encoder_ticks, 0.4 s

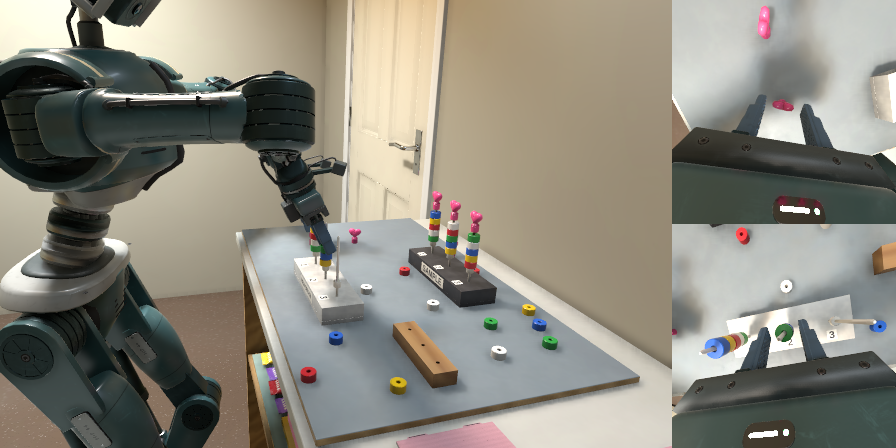R joints 96 18 -108 114 -118 71 90, 429 -1 124, 41 10 -91, 22 -98 0, 40. L joints 92 74 -115 124 -118 53 41, 413 288 70, 35 -11 -93, -31 -95 0, 49. Torso joints 421. Base. Camera 367 -906 460, 8 95 -31, 100 -8 2
3136,2258,822,3346,708,2861,3077,40,3090,2888,736,3458,703,2655,2519,49,421,0,0,2048

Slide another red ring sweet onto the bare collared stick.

3207,2287,864,3374,797,2886,3044,40,3091,2888,737,3458,703,2656,2520,49,420,0,0,2048
